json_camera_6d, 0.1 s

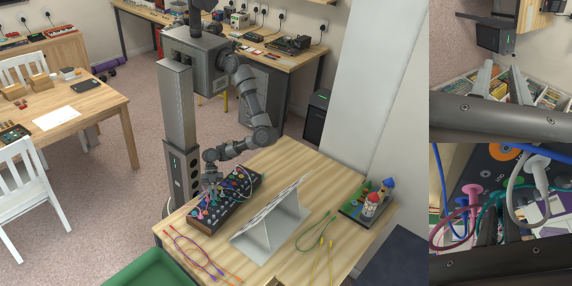R -5 269 1641, 9 99 -9, 99 -8 11, 10. L 158 -645 2366, 58 18 79, 56 -80 -22, 25. Base. Camera 2115, -2 -79 -62
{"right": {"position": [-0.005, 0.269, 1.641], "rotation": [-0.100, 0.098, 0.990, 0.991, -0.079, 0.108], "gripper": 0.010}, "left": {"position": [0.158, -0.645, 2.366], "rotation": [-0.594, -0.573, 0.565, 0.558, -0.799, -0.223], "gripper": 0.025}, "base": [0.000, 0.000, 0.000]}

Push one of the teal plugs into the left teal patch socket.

{"right": {"position": [-0.005, 0.273, 1.644], "rotation": [-0.101, 0.095, 0.990, 0.991, -0.076, 0.109], "gripper": 0.000}, "left": {"position": [0.158, -0.644, 2.365], "rotation": [-0.594, -0.573, 0.564, 0.558, -0.799, -0.224], "gripper": 0.025}, "base": [0.000, 0.000, 0.000]}
